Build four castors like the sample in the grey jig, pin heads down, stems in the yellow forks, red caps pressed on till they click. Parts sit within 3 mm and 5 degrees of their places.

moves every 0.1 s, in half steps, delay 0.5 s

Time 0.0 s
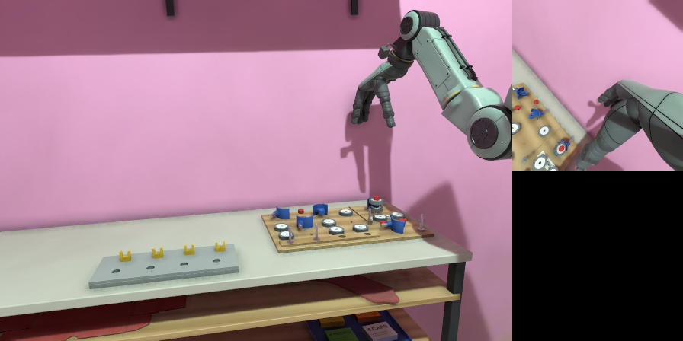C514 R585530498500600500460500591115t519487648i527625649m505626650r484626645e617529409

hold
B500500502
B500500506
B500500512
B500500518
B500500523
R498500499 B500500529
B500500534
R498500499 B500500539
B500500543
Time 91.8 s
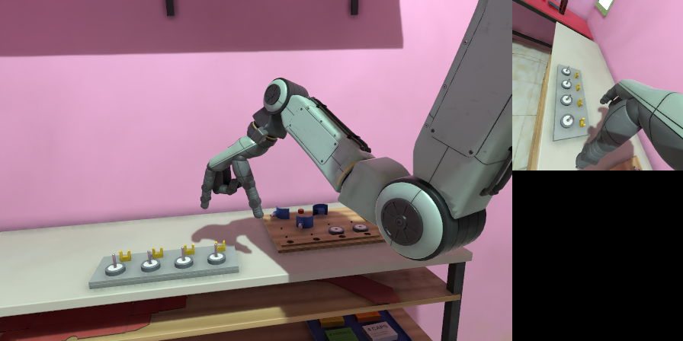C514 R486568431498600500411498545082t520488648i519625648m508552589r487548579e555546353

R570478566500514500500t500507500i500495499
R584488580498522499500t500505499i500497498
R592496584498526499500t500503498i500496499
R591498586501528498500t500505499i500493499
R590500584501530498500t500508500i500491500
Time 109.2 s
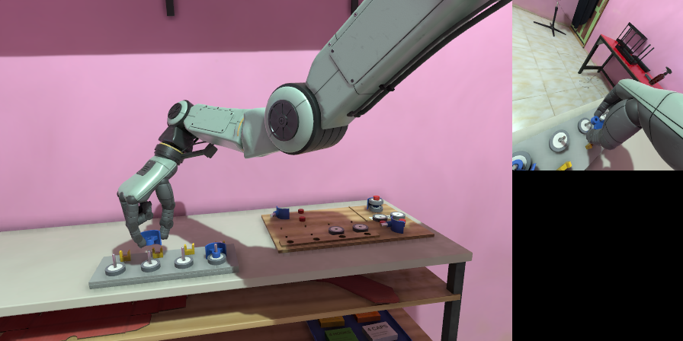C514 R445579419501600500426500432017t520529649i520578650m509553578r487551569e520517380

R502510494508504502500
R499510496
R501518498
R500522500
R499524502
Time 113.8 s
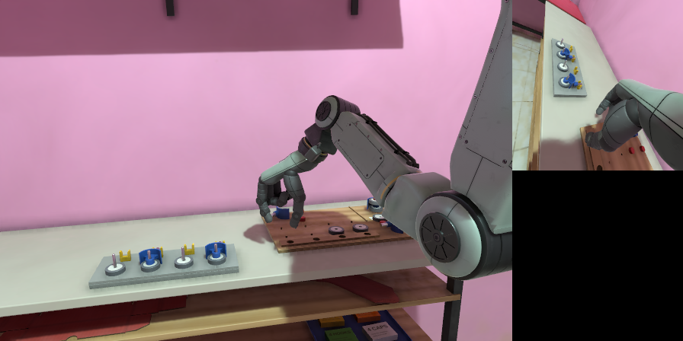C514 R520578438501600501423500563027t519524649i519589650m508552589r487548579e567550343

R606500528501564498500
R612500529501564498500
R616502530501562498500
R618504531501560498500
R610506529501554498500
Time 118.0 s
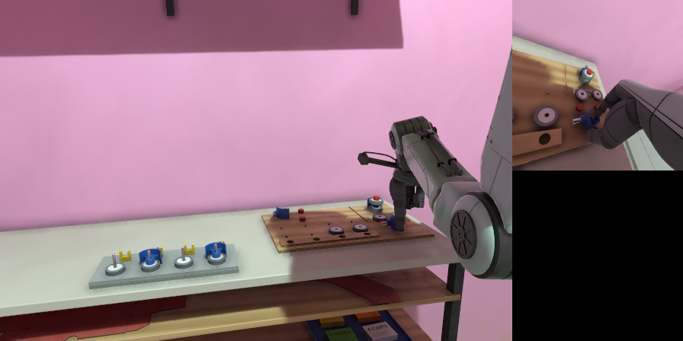C514 R591588457500600500549500587016t519531649i520580650m508553583r487548573e573549344

R383500506498526501500
R382502508499526502500
R388504508499522502500
R397506506499518502500
R417510503499514502500
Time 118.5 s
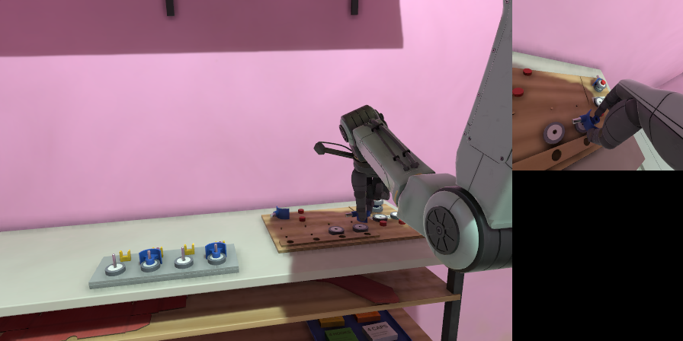C514 R567584458500600500560500580016t519532649i520580650m509553578r487549570e568548348

R443516504500508500500
R468516502
R487512501499500502500
R496508499
R500506500
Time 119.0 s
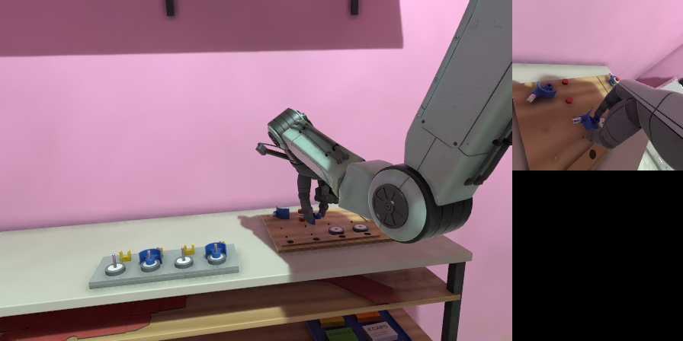C514 R536585460500600500576500565016t520532649i520580650m509553578r487551570e554543359

hold
hold
hold
R501504498505502503500
R501508498511506507500
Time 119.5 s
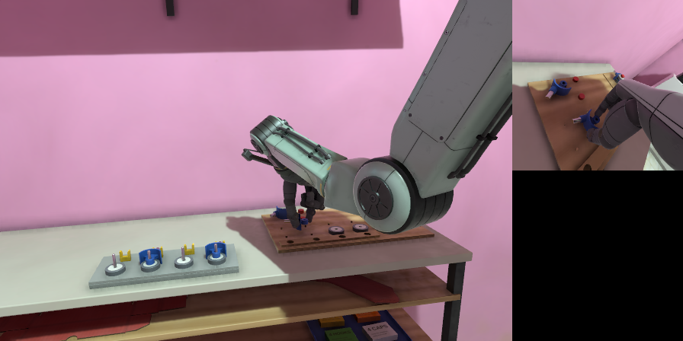C514 R530588460500600500578500563016t520532649i520580650m509553578r487551570e550541362

R501512498511504507500
R501512498
hold
hold
hold
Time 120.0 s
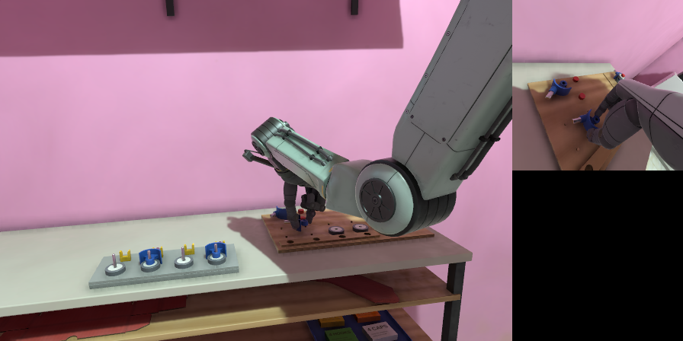C514 R530589460498600503578500562016t520532649i520580650m509553578r487551570e550542361

Rt500503499i500497499
Rt501500500i500499500
Rt500499500i500501500
hold
Rt500499500i500501500
Rt500499500i500501500
Rt500495500i499505500m500500501
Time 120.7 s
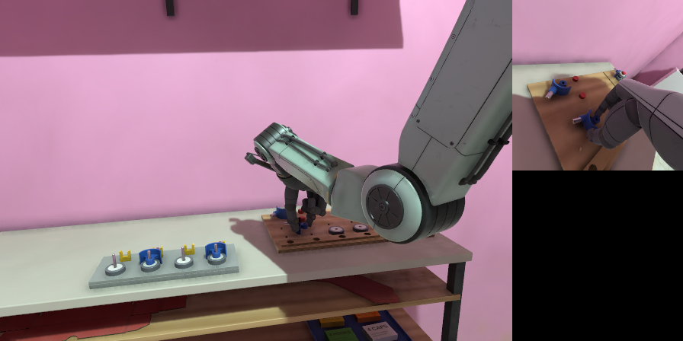C514 R530591460496600506579500561016t519531649i520580650m509553578r487551570e552543359

Rt500494500i499506500m500499505r500498505
Rm500500507r500499506
Rt500498500m499500507r500499507
Rm499500506r500499505
Rr500499504
R500494500
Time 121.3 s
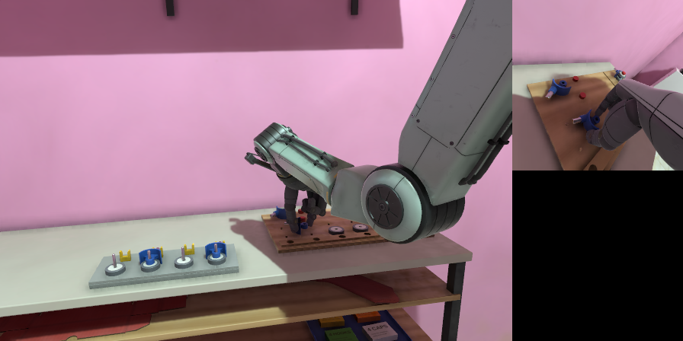C514 R530591460496600506579500561024t519526649i519586650m509553580r487550571e552543359

R500482500m500500502
R500474500500496500500
R500472500500486500500
R500480500500472500500
R500490500499458498500
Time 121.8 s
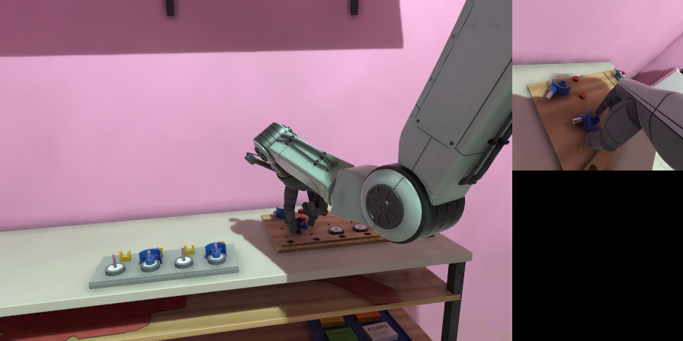C514 R530591460496600506579500561027t519524649i519589650m508552588r487548579e552543359

R502496501499448498500
R501496502500440500500
R500498500500438500500
R500498500500438500500
R500498500500438500500
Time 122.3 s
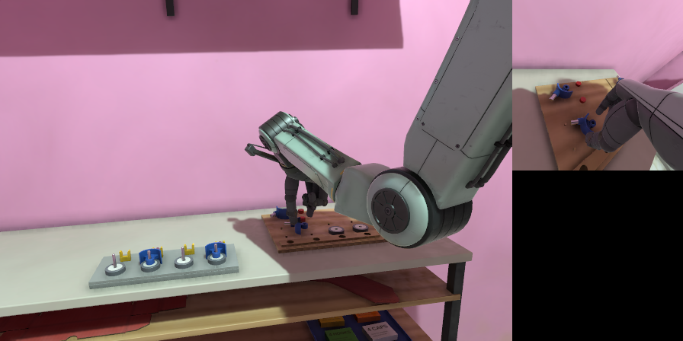C514 R530585460495600505568500573027t519524649i519589650m508552589r487548580e553544357

R500498500500438500500
R499496502500438500500
R501498502501438498500
R502498501501438498500
R500498500500438500500
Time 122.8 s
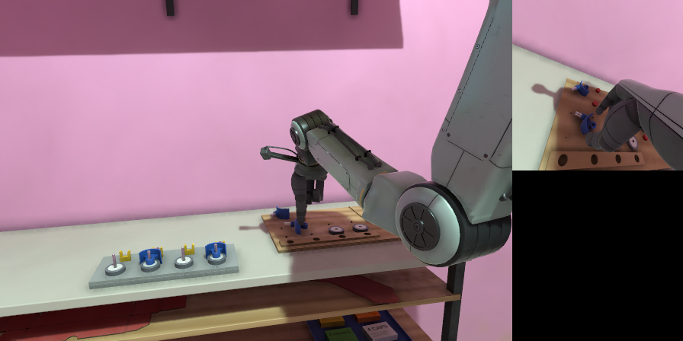C514 R530584460495600501512500599027t519524649i519589650m508552590r487548580e562547350

R500498500500438500500
R500498500500438500500
R499498502500438500500
R499498502501438498500
R500498500501438498500
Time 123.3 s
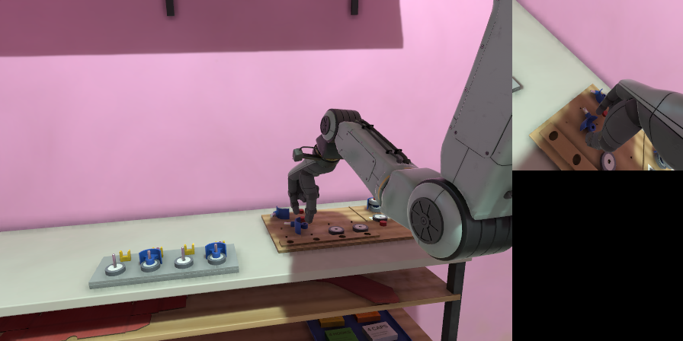C514 R530584460497600498453500588027t519524649i519589650m508552590r487548580e565546354

R499498502500436500500
R499498502502436501500
R499500502502438501500
R499500502500440500500
R498498501500444500500
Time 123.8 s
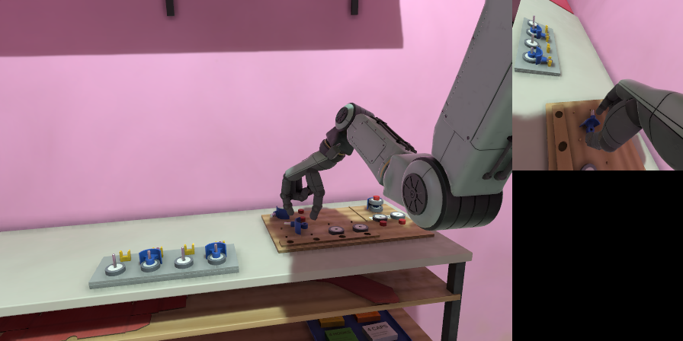C514 R530583460499600498412500547027t519524649i519589650m508552590r487548580e567541367

R498498501500456500500
R499500502500472500500
R500500500501484498500
R500500500501492498500
hold
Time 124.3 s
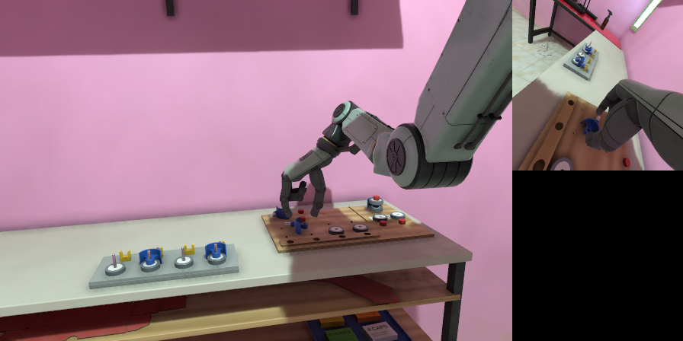C514 R529583461500600500400500495027t519524649i519589650m508552590r487548580e567533381

R500500500
hold
hold
R500512500
R500524500
